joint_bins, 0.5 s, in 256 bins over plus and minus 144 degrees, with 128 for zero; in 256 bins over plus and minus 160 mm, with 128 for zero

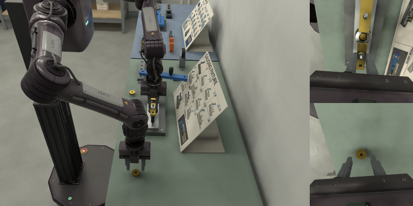R joints 76 78 -115 100 -52 -10 -160, 354 -422 913, 0 0 -100, 100 0 0, 46. L joints 84 -12 -114 71 -66 2 85, 411 -119 969, 0 0 -100, 100 1 0, 21. Torso joints 903. Base. Camera 421 -1049 1754, 0 77 -64, 100 2 3

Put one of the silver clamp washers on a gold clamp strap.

128 128 128 128 128 128 128 106 128 128 128 128 128 127 128 73 128 128 128 128
